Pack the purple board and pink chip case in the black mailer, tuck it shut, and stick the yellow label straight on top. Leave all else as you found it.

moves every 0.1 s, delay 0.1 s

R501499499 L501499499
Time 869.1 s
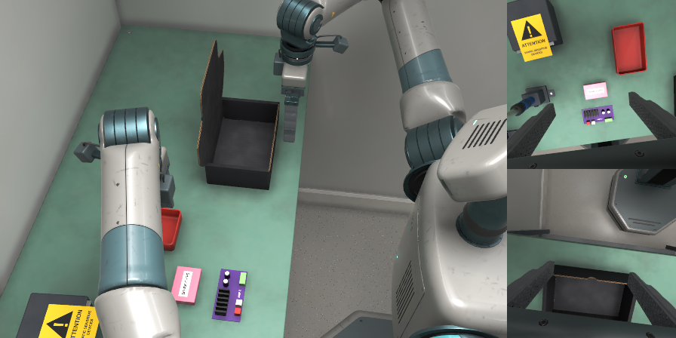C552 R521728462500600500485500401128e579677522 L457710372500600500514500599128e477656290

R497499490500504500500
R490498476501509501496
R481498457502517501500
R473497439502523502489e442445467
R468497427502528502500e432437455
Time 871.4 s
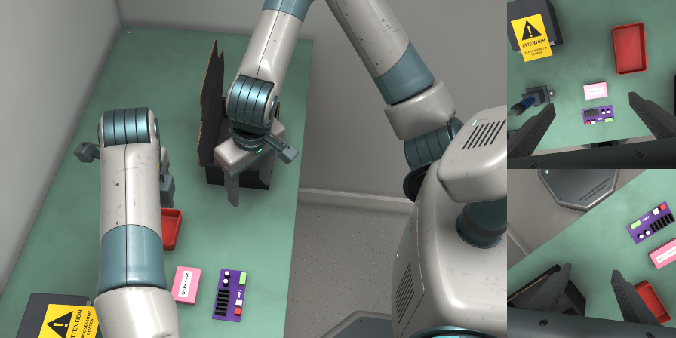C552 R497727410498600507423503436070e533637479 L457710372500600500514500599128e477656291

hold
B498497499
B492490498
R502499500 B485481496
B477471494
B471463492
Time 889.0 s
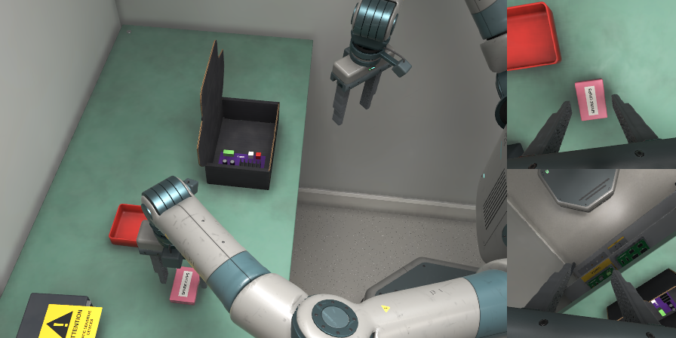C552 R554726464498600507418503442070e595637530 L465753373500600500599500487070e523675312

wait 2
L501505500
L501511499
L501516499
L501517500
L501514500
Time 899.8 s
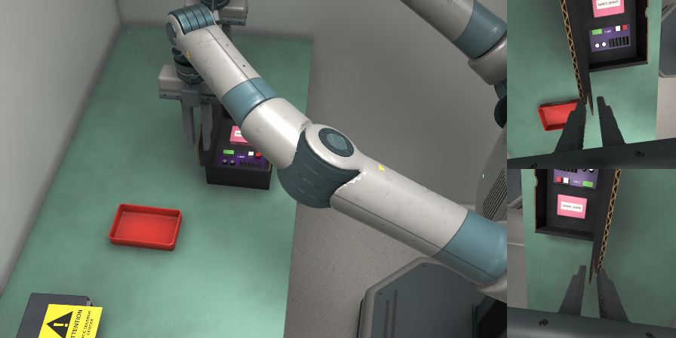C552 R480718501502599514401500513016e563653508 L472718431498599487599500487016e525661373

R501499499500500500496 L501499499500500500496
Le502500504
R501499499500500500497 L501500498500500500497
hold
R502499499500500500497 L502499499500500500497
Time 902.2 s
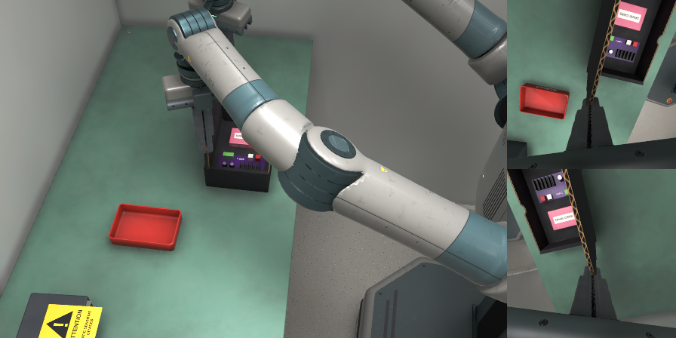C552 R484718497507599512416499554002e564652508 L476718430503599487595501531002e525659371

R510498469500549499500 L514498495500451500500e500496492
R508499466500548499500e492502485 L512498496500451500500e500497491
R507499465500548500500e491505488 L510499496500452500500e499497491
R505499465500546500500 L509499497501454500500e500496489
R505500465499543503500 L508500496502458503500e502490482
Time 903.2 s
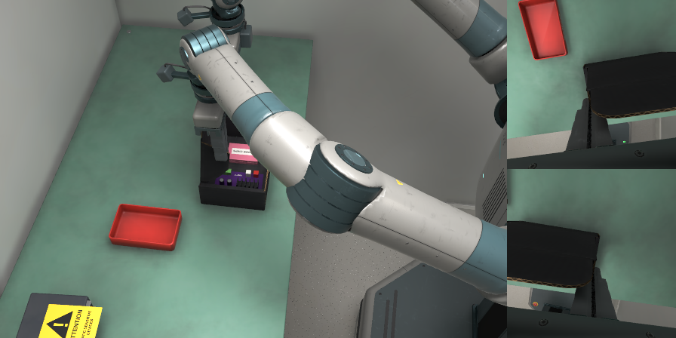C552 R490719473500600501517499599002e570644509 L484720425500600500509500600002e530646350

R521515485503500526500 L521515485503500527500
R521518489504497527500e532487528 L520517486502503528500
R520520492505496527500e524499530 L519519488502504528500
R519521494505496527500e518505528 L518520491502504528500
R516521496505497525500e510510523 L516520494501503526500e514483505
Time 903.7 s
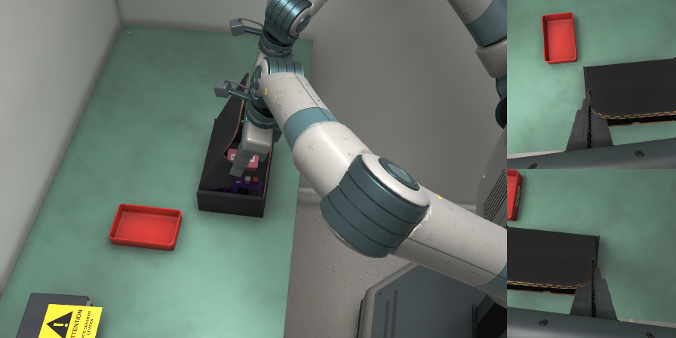C552 R497725468467594505517501599002e581638518 L491725420467594504509499600002e537637340

R514520497504497523500e503515520 L514519495501503524500e504494510
R511517498504497519500e498516515 L511516497501502520500e497501512
R507514498503498515500 L507513498501502516500
R505509499502499510500 L504508499500501511500
R503504499 L503503500500501506500
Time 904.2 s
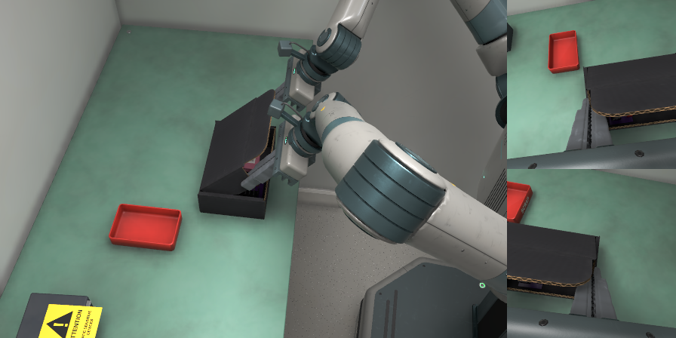C552 R502733467440580509513499599002e584642525 L495733418440580507513501599002e540633342

hold
hold
hold
hold
R501500499500500500490 L501499500500500500514
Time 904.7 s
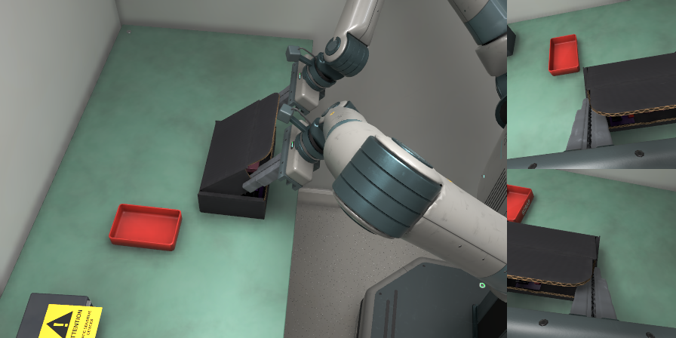C552 R502734467437577509512498599002e583643526 L496734418436577507514502599002e540633344

hold
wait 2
L502498499
L508491498
L515483497
L522474497
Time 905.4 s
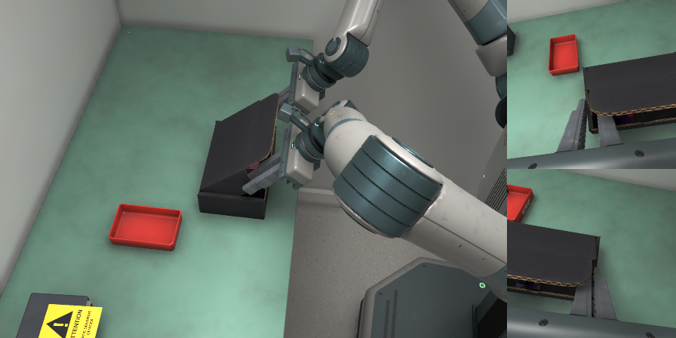C552 R502734467437577509512498599002e583643526 L496733418436577507514502599016e540633344

L526469497
L523472497e520482494
L517480495499499500500e516485497
L507488481494495501500
L498492467489493501500
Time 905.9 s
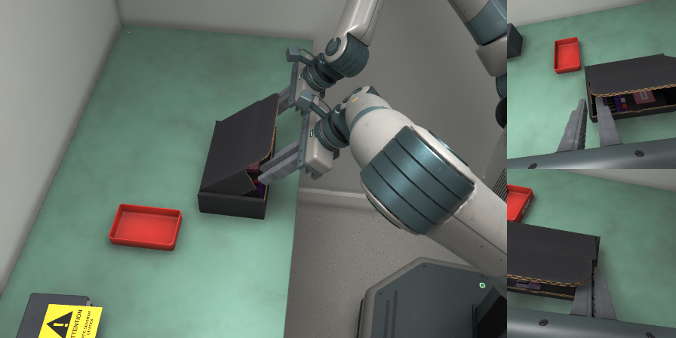C552 R502734467437577509512498599002e583643526 L505724417436576507513502599016e547626341

L486484466485502498500
L475473473484515494505
L469464490484526491500e494513457
L469461508484533488500e485521468
L473461527483537487517e480521492
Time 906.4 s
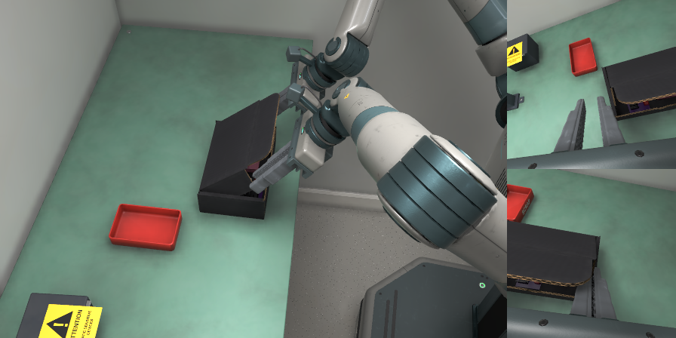C552 R502734467437577509512498599002e583643526 L498715408440580500527520594021e549626330

L479463545482539487500
L488471552484536488529
L500484552487529491500
R501499500 L508497542492519494529
L513506530496511497500
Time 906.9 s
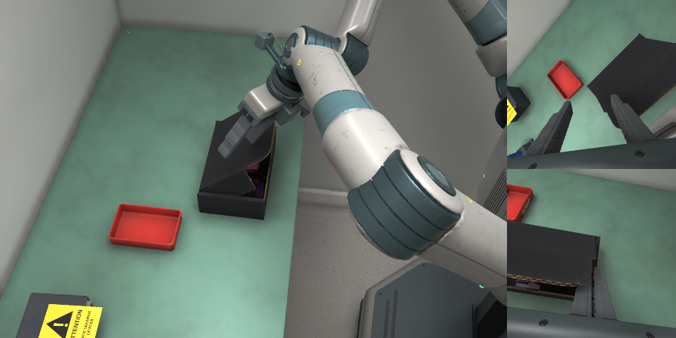C552 R502734467437577509512498599002e583643526 L491704423455589505566529569067e542631337

R501499500500500500514 L512508517
L508506508
R501499499
L503501501
R504495498
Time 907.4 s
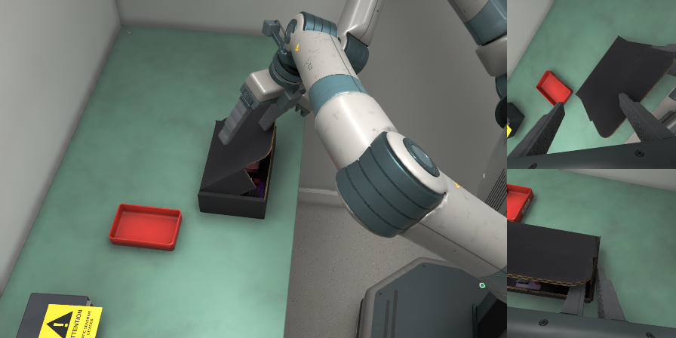C552 R502734467437577509512498599016e583643526 L494706430458591506573530561095e541632344

R511487498
R518477497e516486501
R525470496e522480502 Le501499503
R525470496e523480501
R520476497
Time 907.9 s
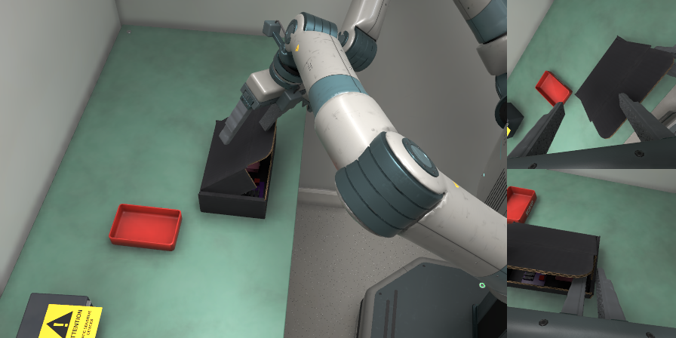C552 R508727466437577509512498599016e589638527 L495706431458591506574529561095e541632344

R514484507503503499500
R511492524508507499500
R500492537509508494500 L503502499500500501500
R483487543505506486500 L508507498500500503500
R465483539499503479500 L514513497500500506500
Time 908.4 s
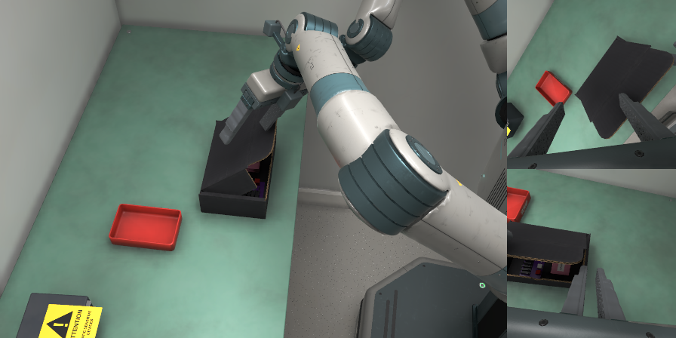C552 R512722473440578518518491598016e594635527 L495706431458590506573530561095e541632344

R455483529493501474500e479515498 L519519497501500508500
R450489517491499473500 L521523496501500510500
R448498501490498474500 L522527496502500510500
R448507488490498475505 L522530496502500510500
R451513478491498477500 L520532496501500510500
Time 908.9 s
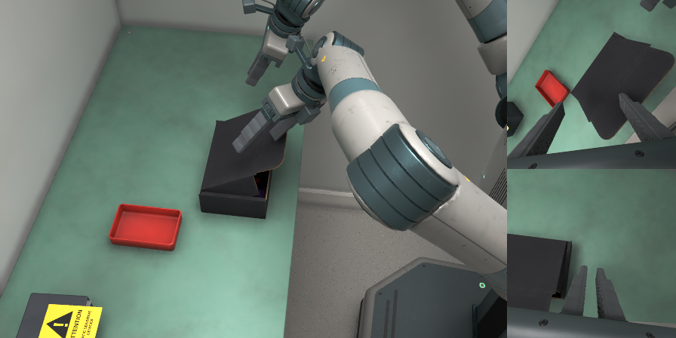C552 R494718482471595511516493598016e580643522 L502715430448585508569537562095e544629345

R453516473492499479500 L517532497501501510500e501499519
R458519467493499482507 L515533497501500510500
R463522457495499486500 L513535498501500511500
R469526447496500491516 L511536498501500511500
R475529439 L508533499501501511500
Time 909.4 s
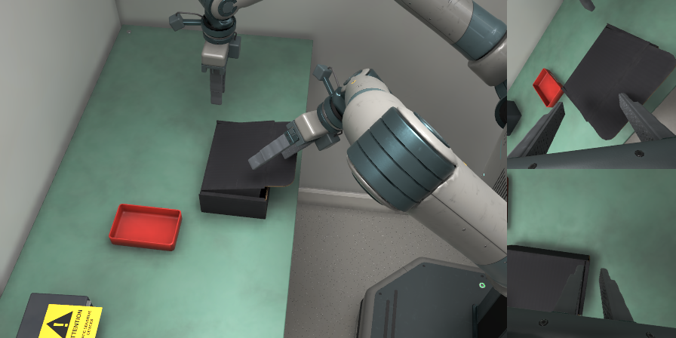C552 R476725470498600501514499599041e556659498 L508728429436576509563546563095e543630354

R481528438499500499540 L504528499501501510500
R486525443500500500540 L502520499501500508500
R490519455500500501526 L500514500501500506500
R494513472 L498509500501500505500
L497507500500500504500
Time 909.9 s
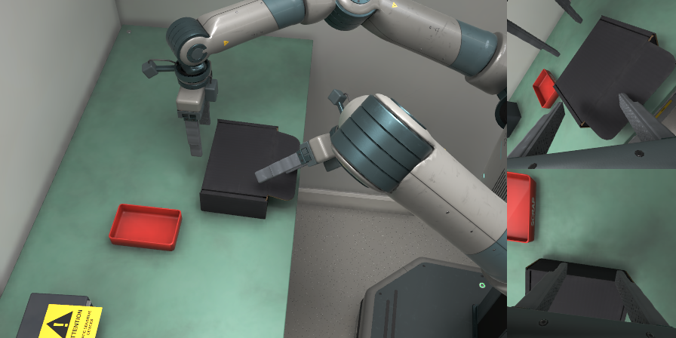C552 R469736449500600500514500599099e547668481 L509737429427568511557551564095e540634362

R499502496
R500500499500500500500 L499499500499500502500e502499507
R501499499 L503489499499500503500e508493505
L505476499500500505500e514485502
L505463499500499508500
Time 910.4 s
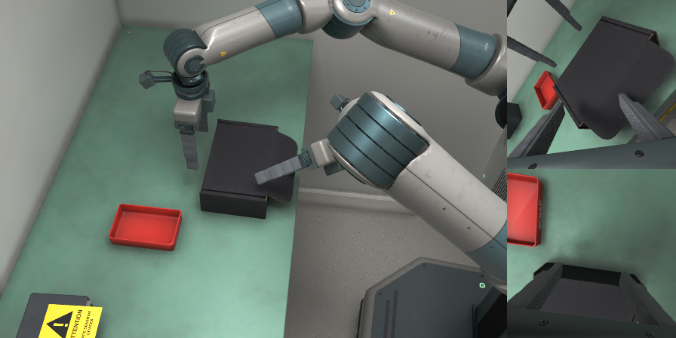C552 R468737447500600500514500599100e547668480 L509737429425565512556553564095e542633363

L503452499501499509500
L502441500501500510500
L510445501501500510500e531471491
L532464503501500510500e532476515
L545485505501500509500e528484535
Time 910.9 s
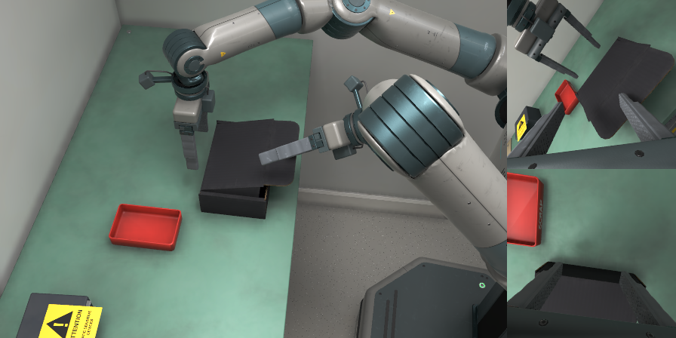C552 R468737446500600500514500599100e547668480 L511718429418555512549558565095e552622361

L539497505
L522501504
hold
hold
hold
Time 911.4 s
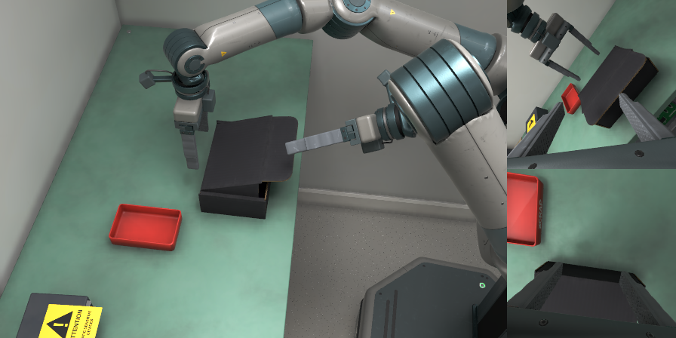C552 R468737447500600500514500599100e547668480 L522716430414550512545561565095e557620370

L502499499
hold
hold
R502499501
hold
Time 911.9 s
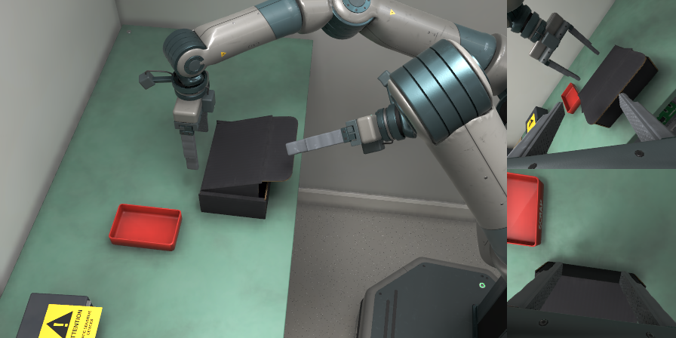C552 R468737447500600500514500599100e547668480 L522717430414550512545561565095e557620370

hold
hold
hold
R503510500 L498502501500500505500
R505522500 L495504502501500510500
R506534501 L493507503502500513500
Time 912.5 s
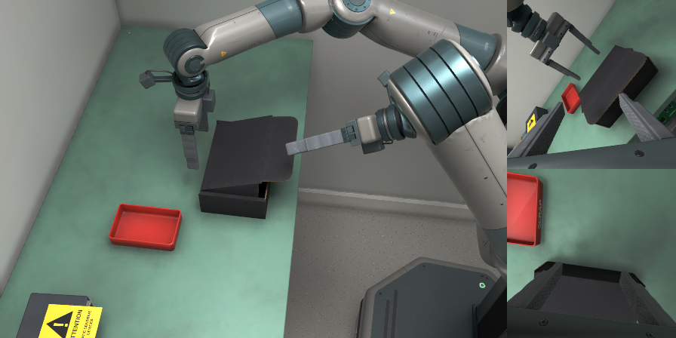C552 R469738447500600500514500599100e547669481 L521717430413548512544562565095e557621373

R506539501e496514507 L492507503502499514500
R505535501 L491506502502499511500
R505528499 L491504502501500507500
R503518499 L491501501501500505500
L492498501501500505500
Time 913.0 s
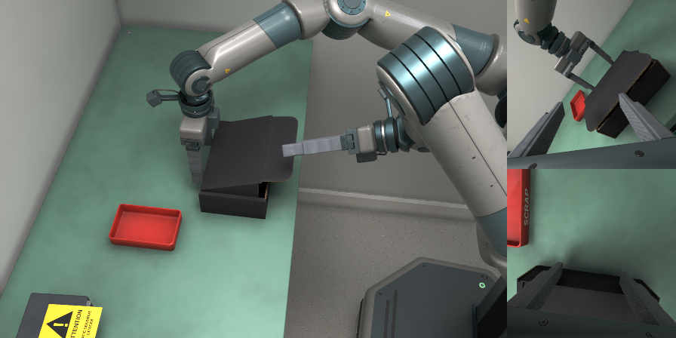C552 R470751447500600500514500599100e546673484 L518720431407535513534566567095e556626383

L492496501501500506500
L491496501501500507500
R503500499 L490500501e498508511
L488506500500499505500
L487511500
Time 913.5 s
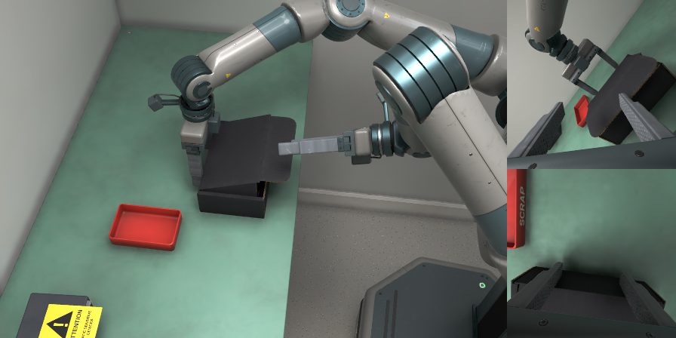C552 R470753447500600500514500599100e546673484 L516719432405529514531567567095e556627385

L486516501500499502500
L483518501499499498500
L481518501499499493500
L478517501498499487500
L476516501497499482500e483498461
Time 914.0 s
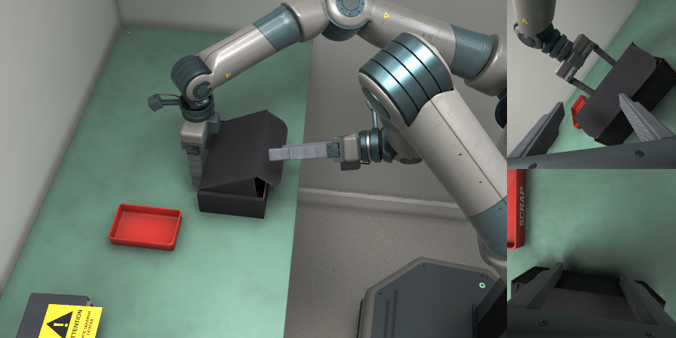C552 R470753447500600500514500599100e546673485 L510726432406532514533567567096e550631384

L476514502496499478500e485495453
L477512502496499475500e487496451
L483511502497500475500e488499456
L489512502498500477500
L496513501498500480500
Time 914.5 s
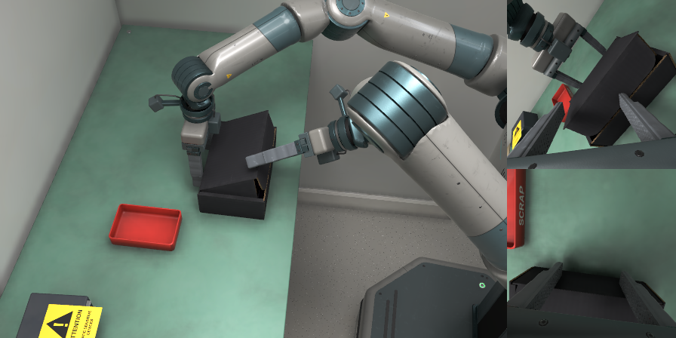C552 R470753447499600500514500599100e546673485 L502731433418557511549559564096e546630370

L501514501498500482500
L505512500498500482500
L509511499498500481500
L510512499498500480500
L511515499498500481500
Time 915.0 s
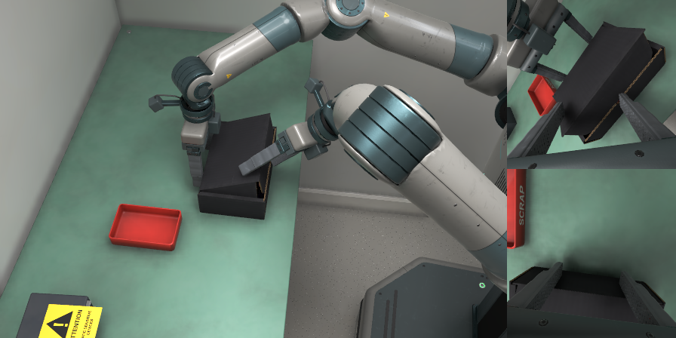C552 R470753447500600500514500599100e546673485 L502736433436576508563546562096e543631361

L510518499499500484500e487514493
L508519500499500488500
L506519500
L504518500500500496500
L503513500
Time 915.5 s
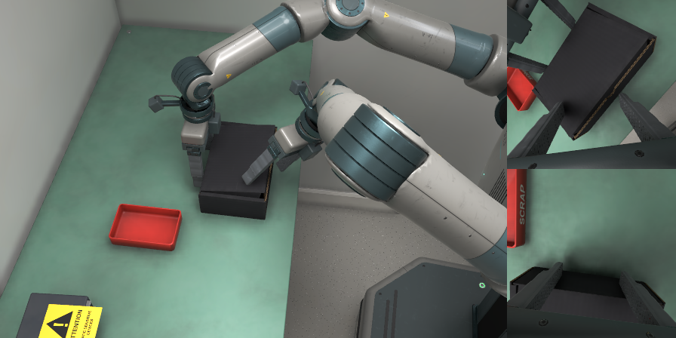C552 R470753447500600500514500599100e546673485 L505743433452588506571534561096e539635358

hold
hold
hold
hold
R500485502 L505483498
R499471506 L506467494499500500500
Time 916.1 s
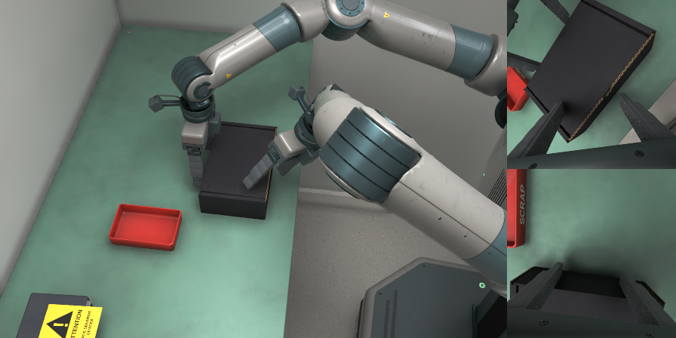C552 R470753447500600500514500599100e546673485 L505746433453588506572534561096e538637359

R501455515 L495460477495501502500e514481476
R506449525500500500497 L480464458491503505496e512484468
R513459542 L464476443487504506500e502496461
R520474556500500500487 L454485435485505507493e489513452
R525488565 L448491432484505507500e481526447
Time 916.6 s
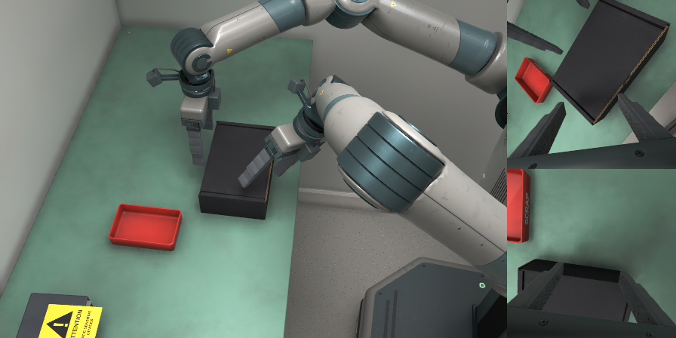C552 R471739454500600500514500599097e549666488 L501734423450587501572541557091e542631350

R529494569500500500482 L447493431484506508493e480531447
R530495570 L447493430484505509500e481536446
R531495569500500500461 L448492430484505509493e485535448
R528496562 L448493430483505509500e486538449
R523497552 L447493430483505508493e491534453
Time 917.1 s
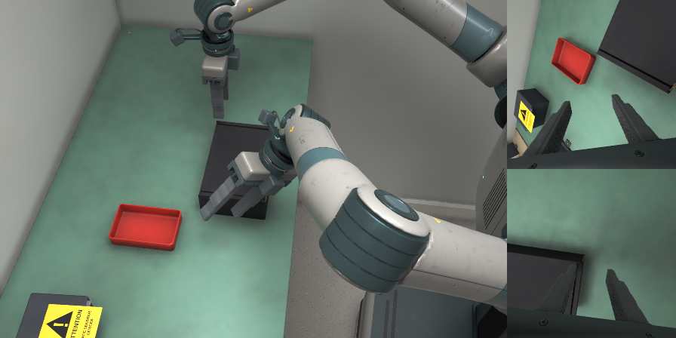C552 R482735483499600500514500599027e564660516 L478731393440579487570559539070e534645324

R515498534 L447493431483505508500e493536454
R509499518 L447493430484505509493e496535456
L447494431484506509500e497536458
R502499502 L446497432484506509493e498538461
L444507440483506509500e493543471
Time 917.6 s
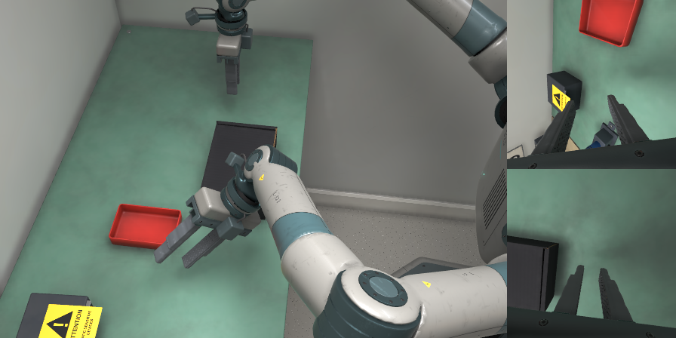C552 R487735494499600500514500599027e568659522 L457729366431568476566573519050e533658306

L443518448483505509485e488547482
L448526461485505508500e486542493
L457528473488504507500e485539500
L473521486492503505500e489528502
L486512494e492518503
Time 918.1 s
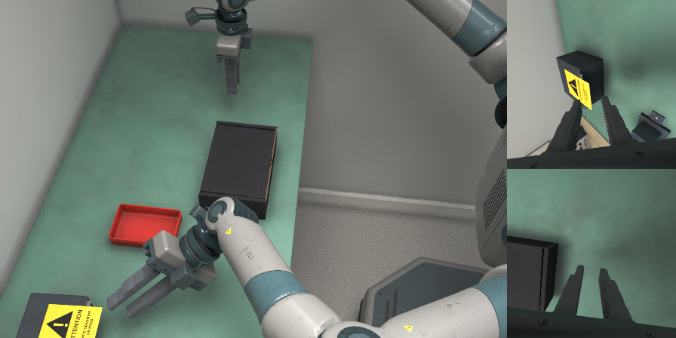C552 R487735494500600500514500599027e568660522 L437736350424556468559580500034e530671301

hold
hold
hold
hold
hold
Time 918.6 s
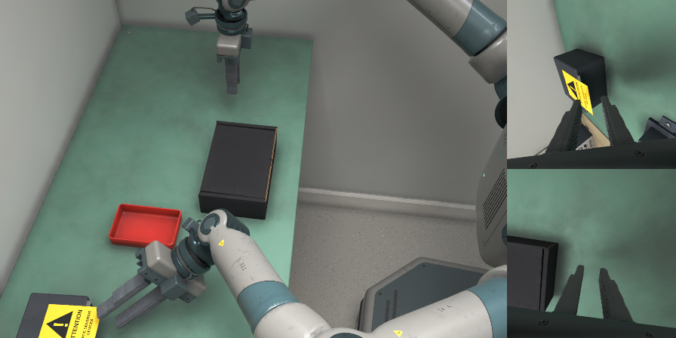C552 R487735494500600500514500599027e568659522 L434739348422553467557582497034e528675301

hold
L502498501
L501497502
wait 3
L494499497
L487499493
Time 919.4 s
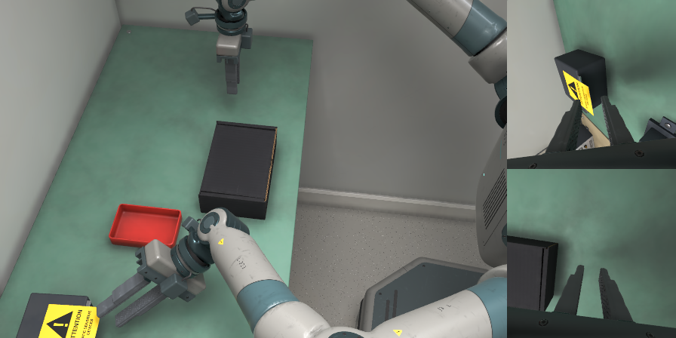C552 R487735494500600500514500599027e568659522 L434739348422553467557582497034e528675301

L481500491
L479499490
L483499492
L488498494499501500495
hold
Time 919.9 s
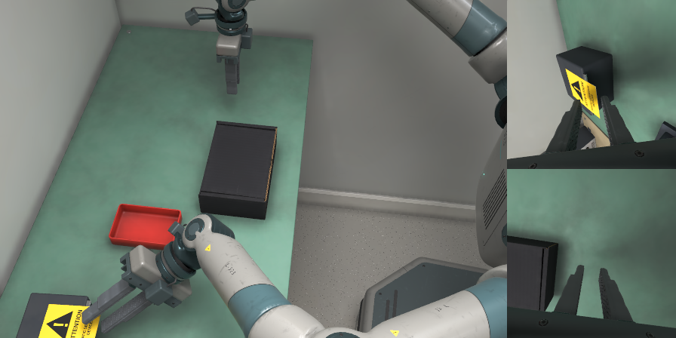C552 R487735494500600500514500599027e568659522 L427739345422553467557582497034e528676302

hold
L500499500500500500495
L500499500
L500499500500500500495
hold
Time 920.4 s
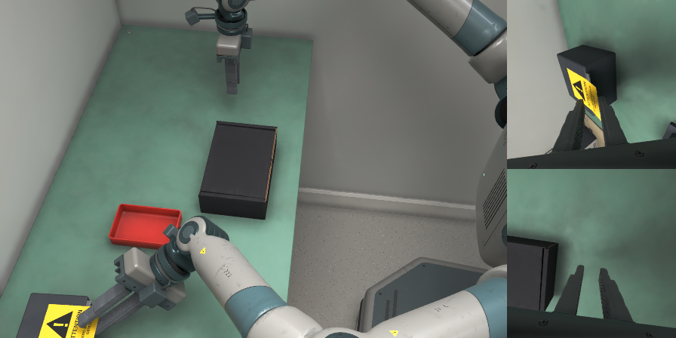C552 R487735494500600500514500599027e568659522 L425739344422553468558582496024e527677302

L501498500500500501495
hold
L502499500500500500495
hold
L501499500500500500497
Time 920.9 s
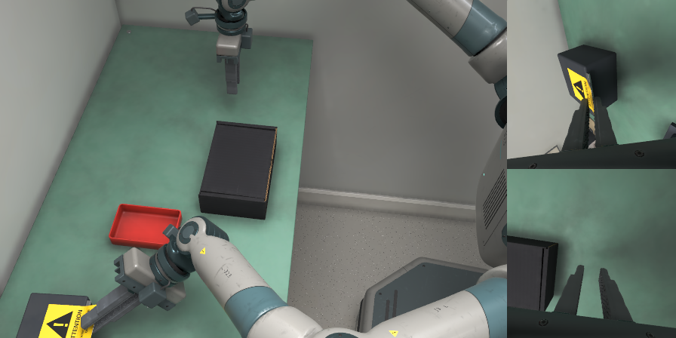C552 R487735494500600500514500599027e568659522 L425739344422553468557582496009e527677301

hold
L501499500500500500497
hold
hold
hold
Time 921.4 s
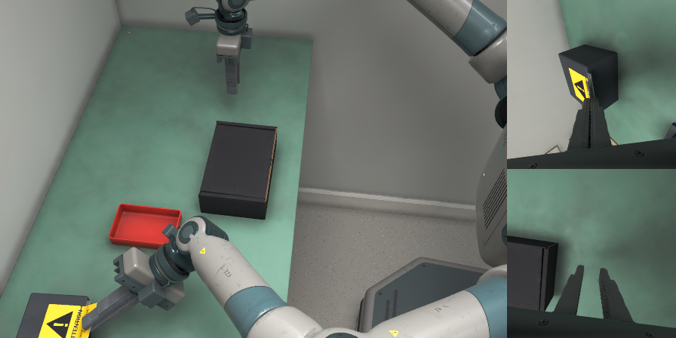C552 R487735494500600500514500599027e568659522 L425738344421553468557582496000e527677301

hold
L504496500
L505490500
L508481501
L512472502
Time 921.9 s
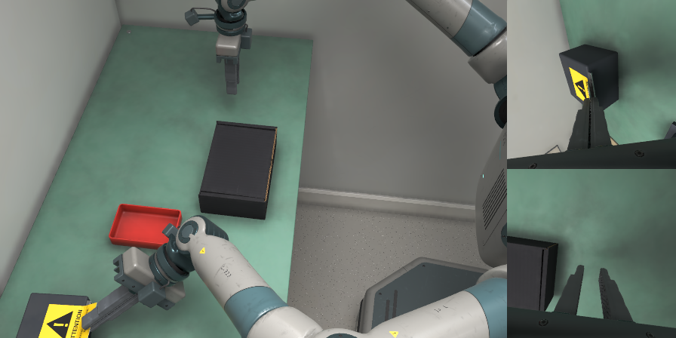C552 R487735494500600500514500599027e568659522 L425738344422553468557582496000e528677301

L517465506e506481501
L522464513
L530470528
L537478544
L542487558500501500500e491483533
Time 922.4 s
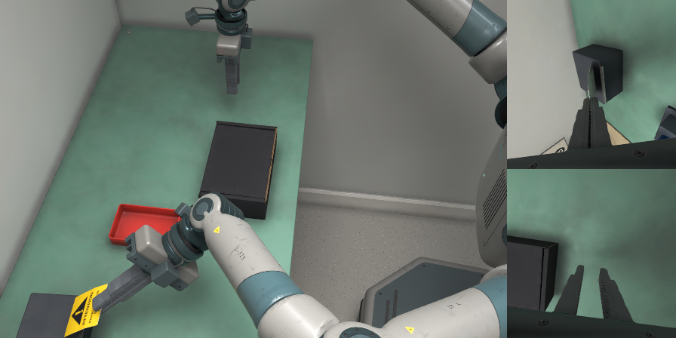C552 R487735494500600500514500599027e568659522 L433726349422553468557582496000e530670301

L544494567e487485543
L545498571500501500500e485487550
L546500572500501500500e485489555
L546500572500502500500e486490559
L546500572e488491562
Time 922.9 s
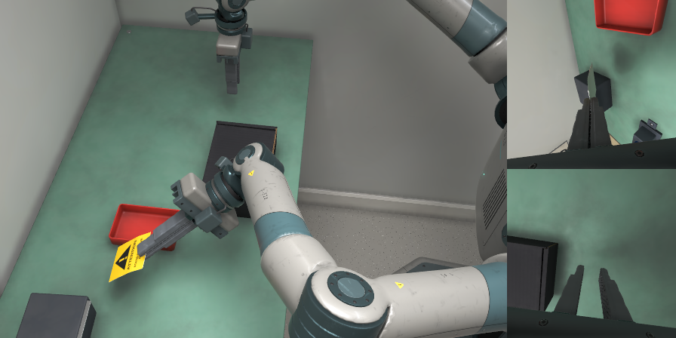C552 R487735494500600500514500599027e568660522 L451724378421553469557582495000e525662320

L546500572e489494565
L546500572500501499500e492495568
L546501572500502499500e495496570
L546501572e498498572
L547501573500502500500e507488576
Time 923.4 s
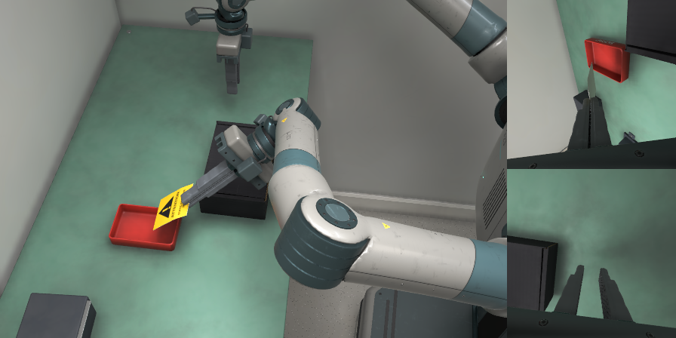C552 R487735494500600500514500599027e568659522 L469724407421553471557582493000e523659346

L547501572e513487579
L546500572500502500500e519485579
L545500570e525484578
L540500563e524489568
L534500551e520496555
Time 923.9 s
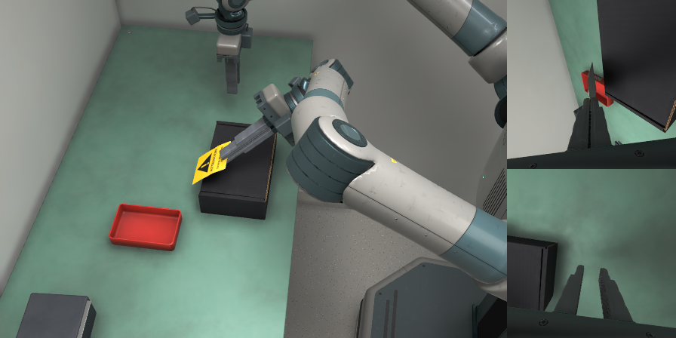C552 R487735494500600500514500599027e568659522 L485725433420553472557582492000e528654371

L523500533
hold
L505499506501501500500
L502499501
hold
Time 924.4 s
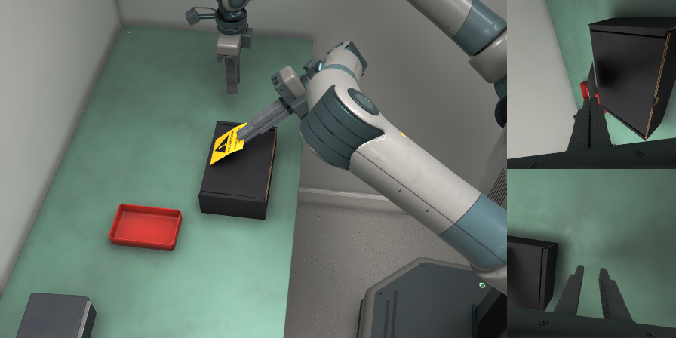C552 R487735494500600500514500599027e568659522 L492725444420553473557582492000e533653386

hold
hold
hold
L501499497
hold
L500499497
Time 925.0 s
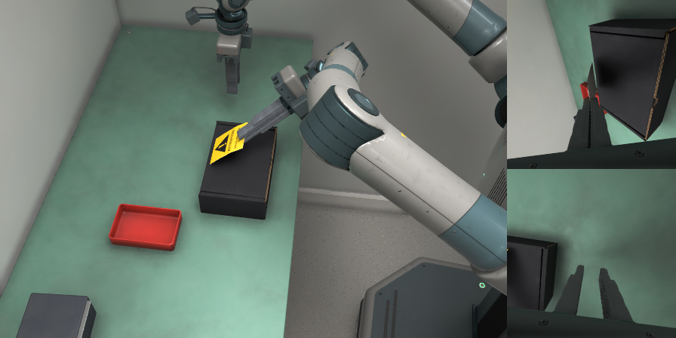C552 R487735494500600500514500599027e568659522 L492725444420554473557582492000e533653385

hold
hold
hold
L506507497
R501499496 L511514495
